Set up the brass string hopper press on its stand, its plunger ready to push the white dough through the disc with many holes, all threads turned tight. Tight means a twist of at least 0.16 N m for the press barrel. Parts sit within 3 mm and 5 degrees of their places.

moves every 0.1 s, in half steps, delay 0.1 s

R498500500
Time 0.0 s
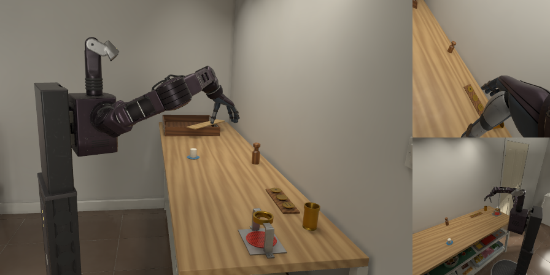C514 R516563586500600500586500551081t513490603i518589604m503590605r489590602l476588586e474528511

Rm500499500
Ri498500500m500484499r500491501l500498501
R497498503i496500500m500463488r500464495l502480506
Ri496500500m501453468r502446473l505455497
Ri497500500m502465463r502457456l506449473
Rl503468461
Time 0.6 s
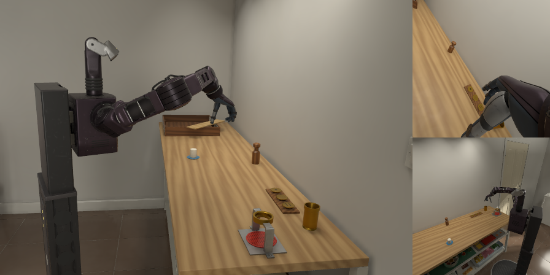C514 R516563587500600500586500551062t513490603i514589604m504540577r491536577l481542582e474528511

Rm501496489l502490471
Rm500499494l500500486
Rr500500496
Rm500500497r500501497l500501497 B504496499
Rr500501497l500500499 B513487497
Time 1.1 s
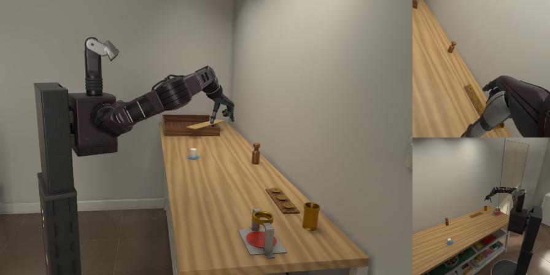C514 R516563587500600500586500551061t513489603i513589604m505536563r491533557l482532551e474528511

B525476495
B533467494
B537463493
B534465493
B526474494
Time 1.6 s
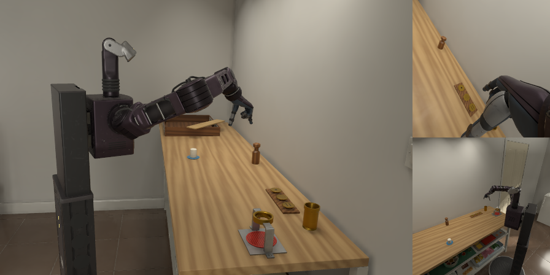C514 R540564577499600500587500549061t513489603i513589604m505536563r491534556l482532550e494528503

B513487497
hold
hold
hold
hold
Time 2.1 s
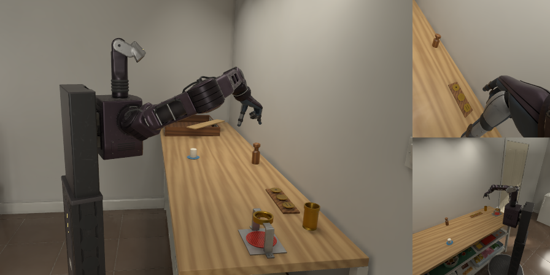C514 R541562576500600500587500549061t513489603i513589604m505536563r491534556l482532550e498528502

hold
hold
R497498503
hold
hold
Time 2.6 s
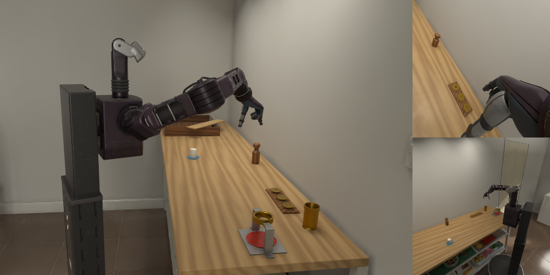C514 R543563576500600500587500548061t513489603i513589604m505536563r491534556l482532550e498528501

hold
hold
R495500505503502503500
R491502515511506510500
R488506528519510518500
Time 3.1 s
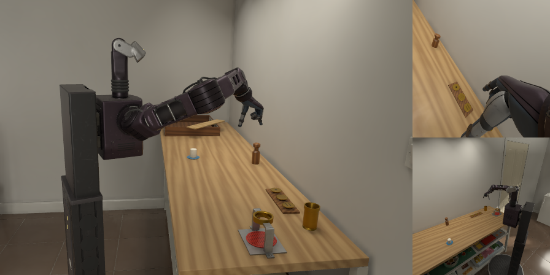C514 R542563576498600501588501548061t513489603i513589604m505536563r491534556l482532550e498528501

R485508539527516528500e506500509
R479508550536524539500e507496513
R476504561545532549500e508496517
R476498572552540561500e513502519
R483490580557550573500e516504523
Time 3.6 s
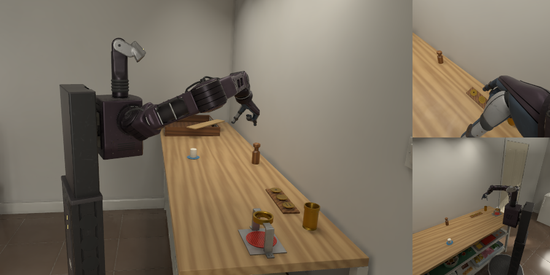C514 R537564591468587538593521530061t513489603i513589604m505536563r491534556l482532550e501528505

R492480584561558582500e516504525
R504470585564566593500e517506527
R522462583565576606500e519508528
R546458577565584616500e520510532
R570460565565590624500e521512534
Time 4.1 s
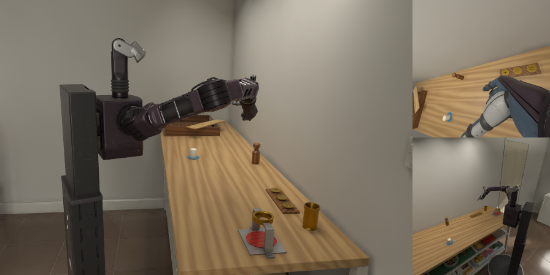C514 R538556611460525588566574509061t513489603i513589604m505536563r491534556l482532550e504529511

R594468549567594632500e521516534
R615482532569598640500e521516536
R628506512570600643500e522518538
R634530494573602647500
R628554477574602644500
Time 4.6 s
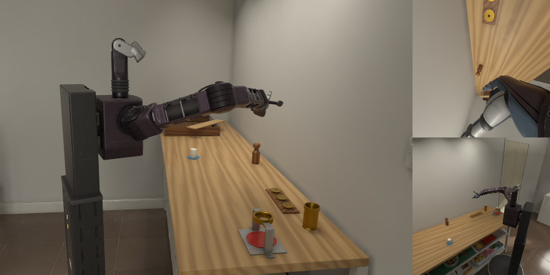C514 R572551619561473575470580553061t513489603i513589604m505536563r491534556l482532550e511533523

R611576467577602638500
R591592459577602631500
R569604454577602621500
R548612453575602613500e511526538
R528614454573602604500e512526540
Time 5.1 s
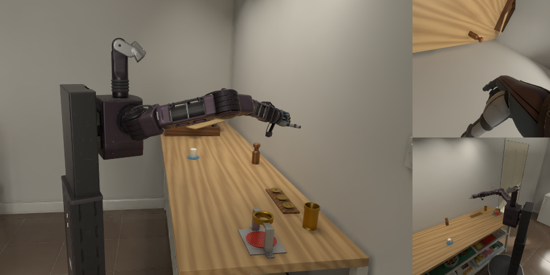C514 R594573608593536508491502600061t513489603i513589604m505536563r491534556l482532550e514538531

R509610461568600593500e509524539
R493604465559596580500e509526535
R482594469552590570500e506522532
R476582477545584559500e506522532
R471570482537576551500e504522526
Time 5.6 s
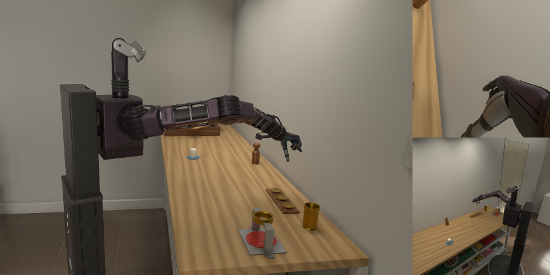C514 R593601598538592487575478563061t513489603i513589604m505536563r491534556l482532550e517544540

R470560487529566542500e503520522
R473548490523554534500e502516518
R476536494516544525500e501514514
R480524495511530518500e502512508
R487512497507518511500e501506506
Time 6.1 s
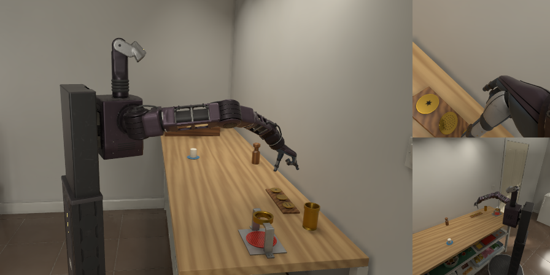C514 R586615595503600498599497515061t513489603i513589604m505536563r491534556l482532550e518549545

R494504499
hold
hold
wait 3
R494496501
hold
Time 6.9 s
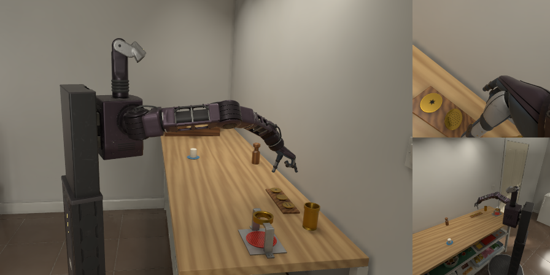C514 R585616595500600500600500510061t513489603i513589604m505536563r491534556l482532550e518549546

hold
hold
R496510501t500505501i500495501
R496522501t500510499i500489497
R496532501t500510497i500492498e503530497
R498536500i500494494e505542495
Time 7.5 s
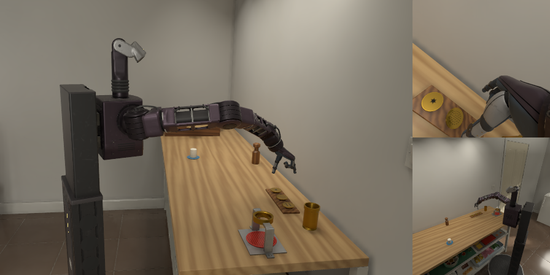C514 R585618595500600500600500510052t513495604i513582605m505536563r491534556l482532550e518550546

R498540499t500505496i500498498e503540497
R496542499t500510500i500489499m500500499r500500499l501500499e503534503
R496540501t500501498i500499498m500501500r501500500l501500500e501530504
R496540501t500504499i500497500m500500499e499530504
R496540501t501510498i501492499m500500498r500500498l500501498e500528508
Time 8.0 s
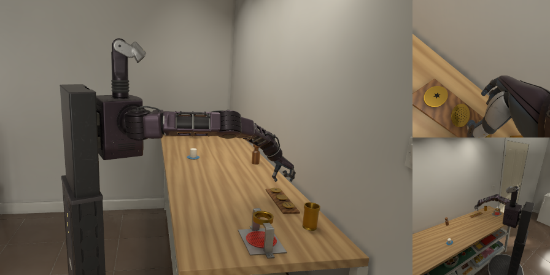C514 R585628595500600500600500510035t513506600i513571600m505537562r492534555l482532550e518559546

R496542501t500498498i500503499m500500501r499500500l500501500e498528511
R496540501m500500501e499526513
R496540501r500500501l500500501
R496540499
R496538501
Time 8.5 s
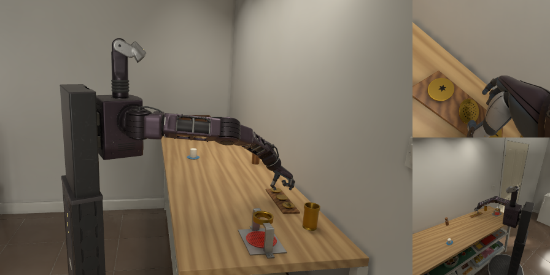C514 R584639595500600500600500510039t513504598i513575598m505537562r491534555l482533550e518566549

R496534501
R496530501
R498522500
R498516500
hold
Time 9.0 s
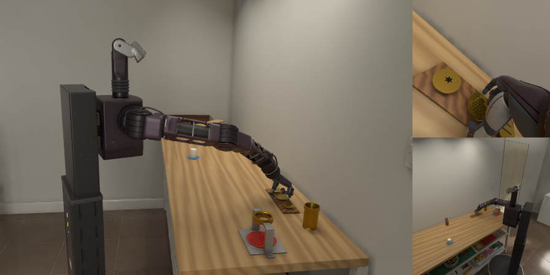C514 R584647595500600500600500510040t513503598i513576598m505537562r492534555l482533550e517572551

hold
hold
Rt500505494i500495494
hold
Ri500495494
Rt500504498i500495498
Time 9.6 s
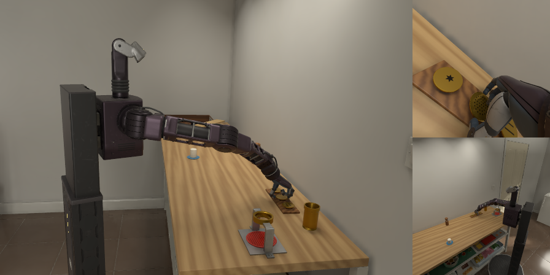C514 R584648595500600500600500510033t513508592i513571593m505537562r492534555l482533550e517573551

Rt500505498i500495499
Rt500501500i499500500
Rt499502500i500498499m500500499
Rt500502501i501496499m500500497r500500498l500500498
hold
Rt500506499i501494500m500500497r500500497
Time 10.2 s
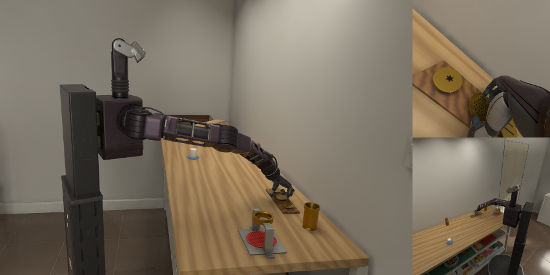C514 R584648595500600500600500510029t513510591i513568591m505537561r492534555l482533550e517573551

Rm500500497l501500498
Ri500495499r500500498
Rr500501498l500500498
R498500499l500501499
R495488497
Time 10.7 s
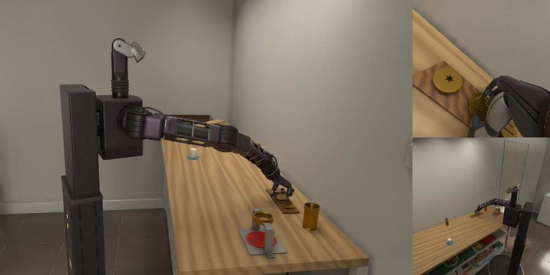C514 R584648595500600500600500510028t513511591i513567591m505537557r492534551l482533546e517573551

R493474489t501506499i501493499m500500498r500501498l500501499
R485458473500502500500
R477450450t500508498i501492498m500500498l500500498e506458422
R465448426500502500500m500501498r500501498l500500498
R459450409500502500500
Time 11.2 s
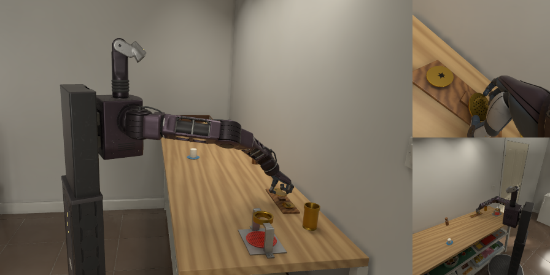C514 R580639586500600500600500508028t514512591i513568592m505537554r492536549l482534544e518564537

R454456398500502500500
R454460396500504500500
R452464396
R452466396
R451466393499502502500
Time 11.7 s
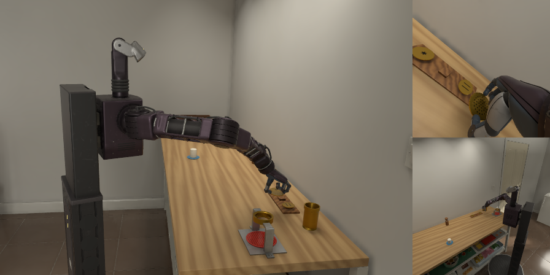C514 R569629560501600500600499506028t514512591i513568592m505538554r492536548l482534543e510557508

R454466394499504502500
R454464394
R454464394500504500500
R454466394
R454468398
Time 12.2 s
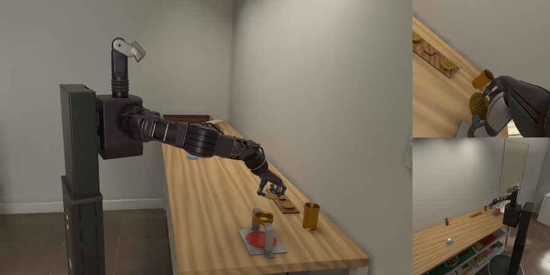C514 R558621534501600500600499503028t514512591i513568592m505538554r492536547l482534543e491559484

R456476404498502500500
R460486413
R468502429500504500500
R477514448
R487522470
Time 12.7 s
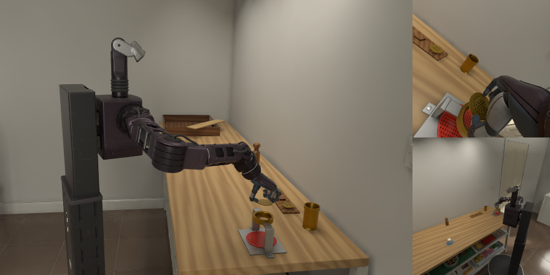C514 R550619515501600500600499501028t514512591i513568592m505538554r492536547l482534543e475564473

R493524487499500502500e491508496
R498516499
R500506502
hold
hold
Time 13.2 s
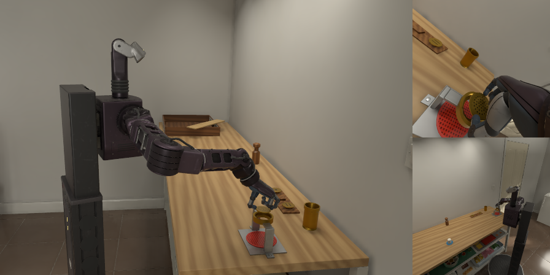C514 R549623512500600500600500501028t514512591i513568592m505538554r492536547l482534543e472566472

hold
hold
hold
R501500504
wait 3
R500504502
R502510501
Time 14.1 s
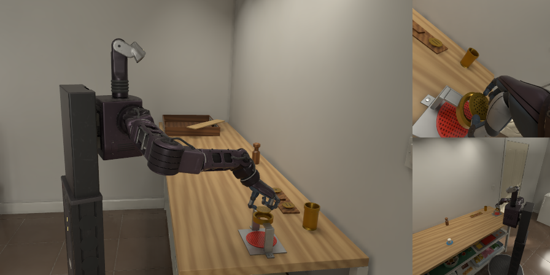C514 R549623512500600500600500501028t514512591i513568592m505538554r492536547l482534543e472566472

R502514501
R500516502
R499514502
R498512500t499506499i502491498m500500499l500501499
hold
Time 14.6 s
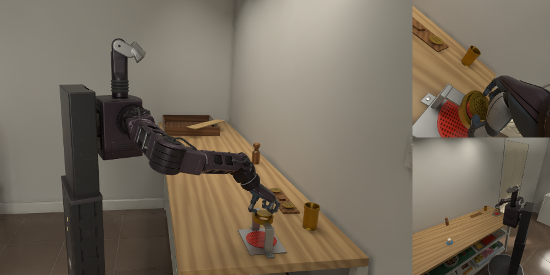C514 R549627512500600500600500501028t513512591i513568592m505538553r492536547l482535543e473565472

hold
hold
Rt500506499i501493498
Rt500502500i500498500
R499498502500498498500t500499500i500501500
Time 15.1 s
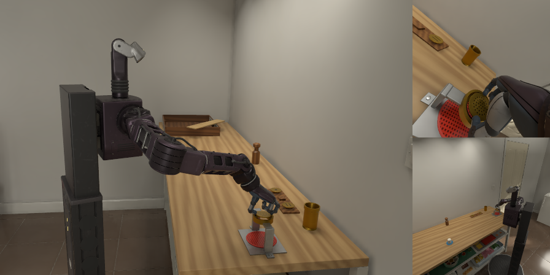C514 R549627512500600500600500501029t512511591i514567592m505538553r492536547l481535542e473565472

Rt500497501i500504501
R499500502t502494503i500506504
R499498502t500494504i499505504m500499504r500498503l500500502
R499492502500502500500m500500505r500500503l500499503
R499484502m500500505r500498505l501498505
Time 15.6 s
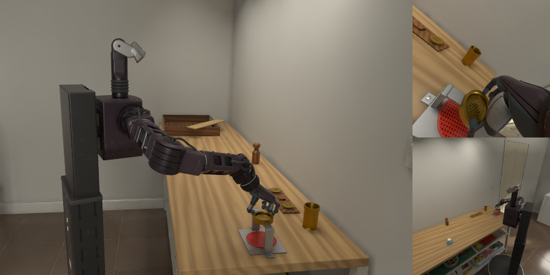C514 R549627512501600500600499502037t513505595i513573596m505537555r492535549l481535543e473565472

R500470502m500500505r500500503l500499503
R500462502m500499504r499500503l501498503
R499472502t500501500m500499504r500500502l501499502
Rr500500502l501499502
Rm500500501
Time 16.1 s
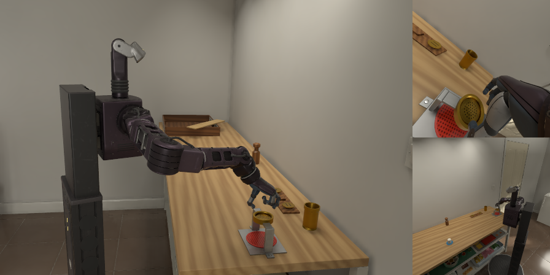C514 R549620512501600500600499501037t512505596i513574596m505536562r492535554l482533549e472565472

Rr500499501l500500501
hold
Rt500499500i500501501m500500501
Rt501497504i501505505m500501510
Rt502491507i504510508m499511528
Rt502487507i505510507m499535539
Rt502489504i505507504m500546532
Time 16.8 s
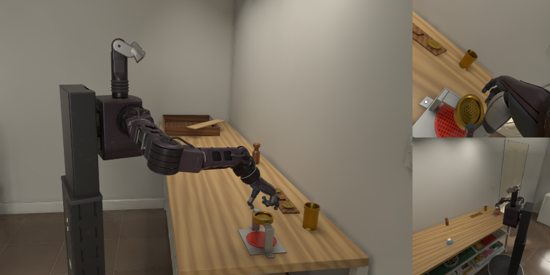C514 R549620512501600500600499501050t514499601i515582603m504541583r492534555l482533550e472565472

Rt499494501m501538515
Rt498497500i502503500m501524502
hold
hold
hold
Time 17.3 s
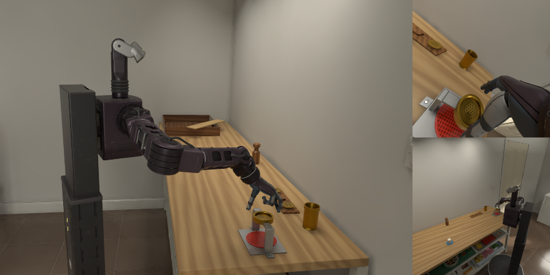C514 R549620512501600500600499501081t513490603i520588605m505589606r492534555l482533550e472565472

R507490504t500508501i500495500m500496499
R517480510
R536480522t500507501i500497500m500496500
R556486534i501501499m500495500
R577494545i501503498
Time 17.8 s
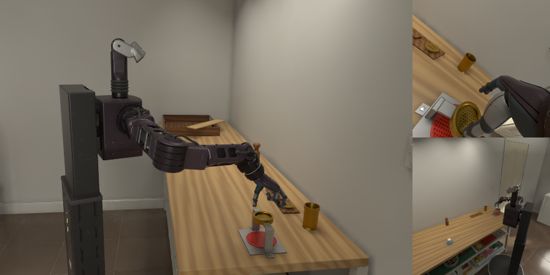C514 R556617516501600500600499501071t513498605i519580607m505584605r492534555l482533550e479563475

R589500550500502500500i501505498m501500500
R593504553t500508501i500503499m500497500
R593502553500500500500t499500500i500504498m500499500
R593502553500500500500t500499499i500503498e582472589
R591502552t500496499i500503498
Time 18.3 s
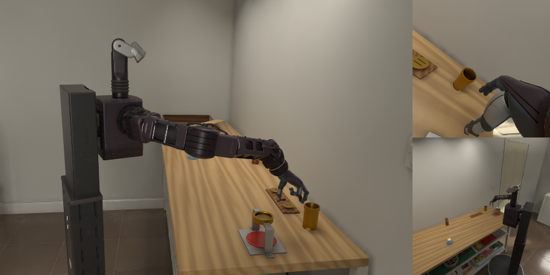C514 R576618527499600500600501501067t512501605i520580607m505581605r492534555l482533550e496559488

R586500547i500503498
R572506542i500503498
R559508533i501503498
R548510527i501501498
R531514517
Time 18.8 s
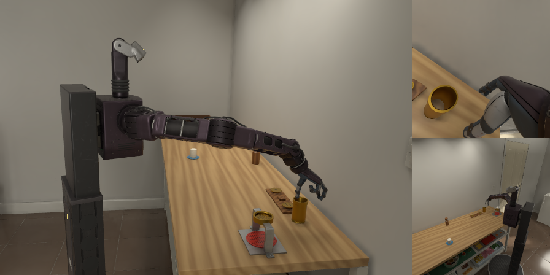C514 R595620537499600500600501501069t512498604i520579607m505581605r492534555l482533550e511558510

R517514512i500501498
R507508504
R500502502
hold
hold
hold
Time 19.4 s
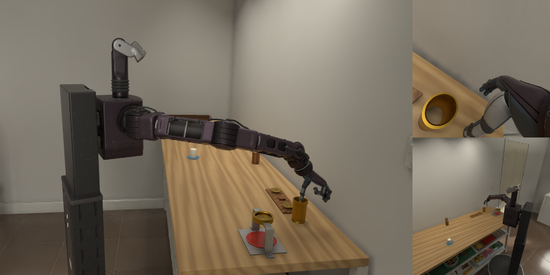C514 R599622539500600500600500501070t512498604i520581605m505581605r492534555l482533550e514561517

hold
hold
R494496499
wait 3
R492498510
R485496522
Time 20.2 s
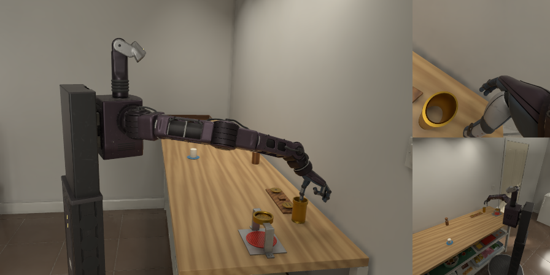C514 R599622539500600500600500501070t512498604i520581605m505581605r492534555l482533550e514561516

R478496534
R473496542e498484499
R474498544e501482504
R475498541
R479498532
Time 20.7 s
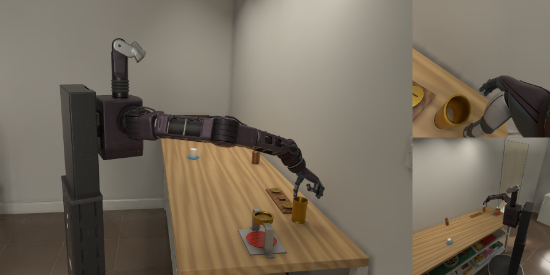C514 R594622546500600500600500501070t512498604i520581605m505581605r492534555l482533550e514558516

R485500522
R490498511
R495498505
hold
hold
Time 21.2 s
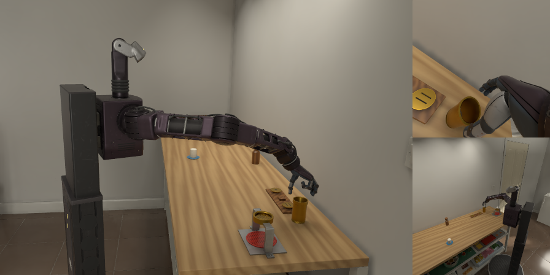C514 R592622551500600500600500501070t513498604i520581605m505581605r492534555l482533550e514556516

hold
R496506501
R494516501500498498500
R496526501
R496530501
R499526502
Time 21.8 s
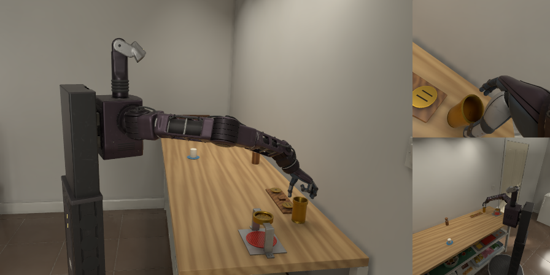C514 R591626551500600500600500502070t513498604i520581605m505581605r492534555l482533550e514558516

R496520501
hold
R496502501
hold
hold
hold
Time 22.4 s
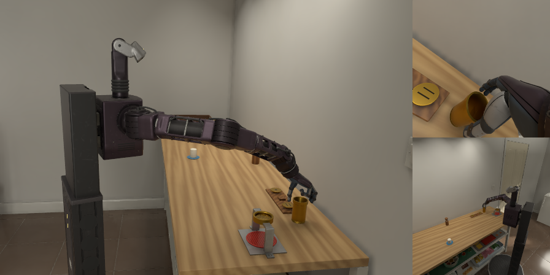C514 R591629552500600500600500502070t513498604i520581605m505581605r492534555l482533550e514560517

R500498500t500506500i500494500m500495500
R500500500500502500500
R500500500t500506500i500494500m500495500
Rt500506500i500494500m500495500
Rt500506500i500494500m500495500
Rt500501500i500494500m500495500
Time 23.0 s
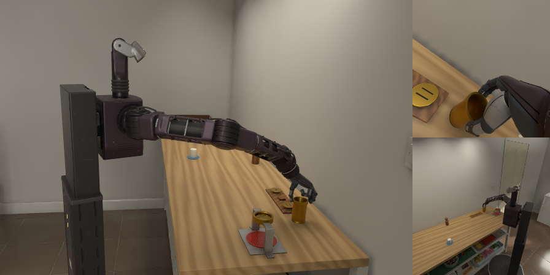C514 R592630551500600500600500501054t513505604i520571605m505573605r492534555l482533550e514561518

Ri500499500m500495500
Rm500495500
Rt500504500i500498500m500499500
R496498501t500512500i500494500m500497500r500500499l500500499
Rt501519499i499491500m500494499r500500497l500500498
Rt501521498i499490499m500492498l501500498
Ri499489499m500491498l501500498
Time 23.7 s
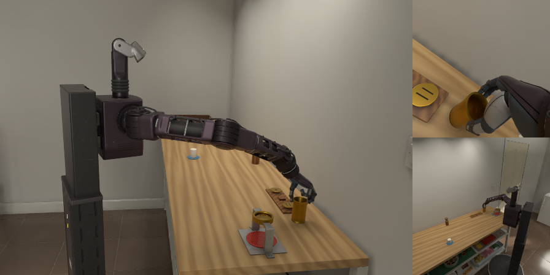C514 R592630551500600500600500501051t512506604i520570605m505570605r492534554l482533549e514561518

Rr500500498l501501498
Rt502520498r500500498l500500498
R498496500500498500500r500500498l500500498
R496490501500492500500
R496484501500486500500r500500498l500501498
R496474501500482500500
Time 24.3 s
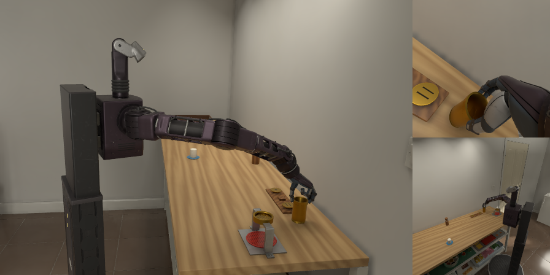C514 R592629551500600500600500506050t512507605i520570605m505569605r492534550l482533545e514560517

R498468500500478500500
R498466500500474500500r500501499l500501499
R498464500500474500500
R496466501502478500500
R496472501501482498500r499501499l500501499
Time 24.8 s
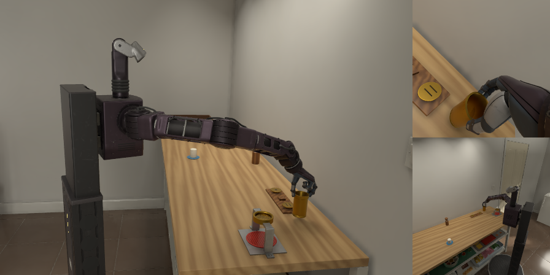C514 R592622551500600500597500524050t513507605i520570605m505569605r492535548l482534543e513559514

R497480503500486500500
R497488503500492500500
R497492503500496500500
hold
hold
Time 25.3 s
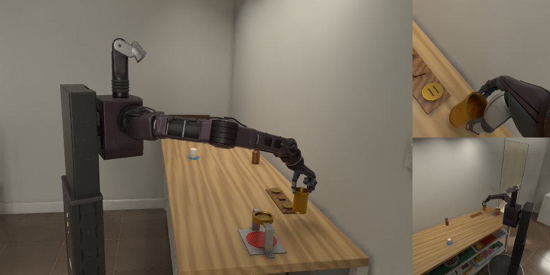C514 R592620552500600500595500532050t513507605i520570605m505569605r491535547l482535542e512559513

R496496499
hold
B498495500
B493487500
B488477500
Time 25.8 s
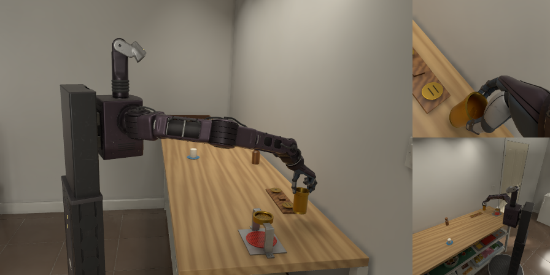C514 R592620551500600500595500532050t513507605i520570605m505569605r491535547l482535542e512559512

B484468500
B480459500
B477452500
B474447500
B472443500
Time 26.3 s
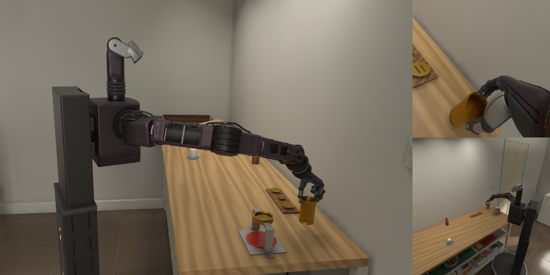C514 R593620528500600500595500532050t513507605i520570605m505569605r491535547l482535542e513559493

B471442500
B471441499
B471442499
B473446500
B475449500
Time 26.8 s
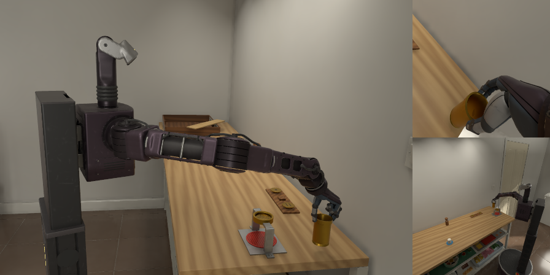C514 R595620491500600500595500532050t513507605i520570605m505569605r491535547l482535542e515559453

B478456500
B482464500
B486471500
B490480500
B495490500
